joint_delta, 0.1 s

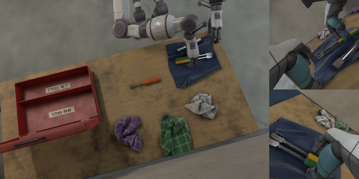R joints 94 18 -53 99 25 -102 59, 823 19 825, -1 -2 -100, 99 -13 -1, 57, tips 21 19 153, 30 96 155, 6 97 154. L joints 58 42 -19 129 26 -70 31, 733 206 838, 40 -9 -91, -89 19 -41, 60, tips 21 -18 153, 30 -98 155, 6 -98 154. Torso joints 282. Base. Camera 1279 -448 2020, -29 5 -96, 30 95 -4

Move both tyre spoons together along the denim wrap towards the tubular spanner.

R505498504501503493498501t500500500i500500501m500500500 L504500501502502496500486t500491500i500509500m500508500
